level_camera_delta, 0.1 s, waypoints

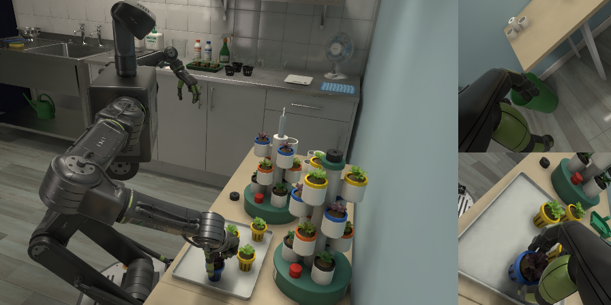R 1 680 710, 0 100 0, 32 0 95, 48, tips 15 13 125, 24 77 126, 6 76 126, -10 40 66, -21 39 60. L -173 520 1636, 0 100 0, -91 0 42, 62, tips 15 -9 125, 24 -85 125, 6 -85 125, -10 -40 66, -21 -39 59. Base. Camera 734, 2 44 90, 100 -6 0

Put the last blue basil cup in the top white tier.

R500500501499500500486t500509499i499497500m500498499r500501498l500501498 L500500499500500500501t500501500i500499500m501500500r500500500l499500500 B500500500
